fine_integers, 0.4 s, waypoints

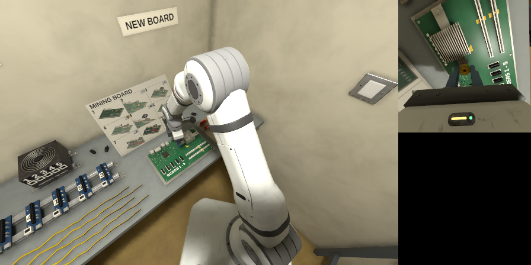R 427 366 52, 0 0 -100, -84 -54 0, 26. Base. Head 11 51. Camera -2 165 694, 62 12 -78, 20 -98 0
42679,36590,5203,-27523,15088,-55,2594,0,0,0,1988,8870

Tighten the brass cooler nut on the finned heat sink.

42745,36559,5173,-17453,26058,-6,2157,-6,6,4,1984,8860
